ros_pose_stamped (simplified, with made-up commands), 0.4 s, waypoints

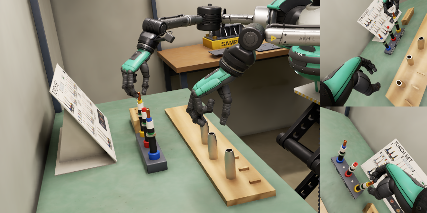R 646 -90 168, 0 -1 -100, 91 42 -1, 19, tips 15 30 124, 24 64 125, 6 64 125, -10 40 66, -22 40 58. L 523 288 180, 0 1 -100, -87 50 1, 34, tips 15 -22 124, 24 -71 125, 6 -71 125, -10 -40 66, -21 -39 59. Base. Camera 774 1106 519, -15 -93 -32, -97 20 -12
right_pose: {position: {x: 0.6460, y: -0.0900, z: 0.1677}, orientation: {x: 0.538, y: 0.843, z: -0.005, w: 0.002}}
right_gripper: {position: 0.0190}
right_thumb: {thumb_x: 0.0154, thumb_y: 0.0300, thumb_z: 0.1245}
right_index: {index_x: 0.0236, index_y: 0.0642, index_z: 0.1251}
right_middle: {middle_x: 0.0064, middle_y: 0.0637, middle_z: 0.1252}
right_ring: {ring_x: -0.0100, ring_y: 0.0403, ring_z: 0.0657}
right_little: {little_x: -0.0219, little_y: 0.0397, little_z: 0.0579}
left_pose: {position: {x: 0.5227, y: 0.2884, z: 0.1799}, orientation: {x: -0.502, y: 0.865, z: 0.004, w: 0.001}}
left_gripper: {position: 0.0340}
left_thumb: {thumb_x: 0.0153, thumb_y: -0.0224, thumb_z: 0.1243}
left_index: {index_x: 0.0236, index_y: -0.0715, index_z: 0.1253}
left_middle: {middle_x: 0.0064, middle_y: -0.0713, middle_z: 0.1251}
left_ring: {ring_x: -0.0098, ring_y: -0.0401, ring_z: 0.0658}
left_little: {little_x: -0.0212, little_y: -0.0389, little_z: 0.0591}
base: {forward: 0.0000, left: 0.0000, turn_left: 0.000}

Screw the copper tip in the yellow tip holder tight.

right_pose: {position: {x: 0.6474, y: -0.0882, z: 0.1675}, orientation: {x: 0.432, y: 0.893, z: -0.054, w: 0.113}}
right_gripper: {position: 0.0181}
right_thumb: {thumb_x: 0.0153, thumb_y: 0.0306, thumb_z: 0.1244}
right_index: {index_x: 0.0236, index_y: 0.0640, index_z: 0.1251}
right_middle: {middle_x: 0.0064, middle_y: 0.0642, middle_z: 0.1252}
right_ring: {ring_x: -0.0101, ring_y: 0.0405, ring_z: 0.0652}
right_little: {little_x: -0.0211, little_y: 0.0392, little_z: 0.0591}
left_pose: {position: {x: 0.5232, y: 0.2887, z: 0.1795}, orientation: {x: -0.502, y: 0.865, z: 0.004, w: 0.001}}
left_gripper: {position: 0.0341}
left_thumb: {thumb_x: 0.0154, thumb_y: -0.0222, thumb_z: 0.1243}
left_middle: {middle_x: 0.0064, middle_y: -0.0714, middle_z: 0.1251}
left_ring: {ring_x: -0.0096, ring_y: -0.0407, ring_z: 0.0653}
left_little: {little_x: -0.0215, little_y: -0.0389, little_z: 0.0586}
base: {forward: -0.0001, left: 0.0000, turn_left: 0.000}
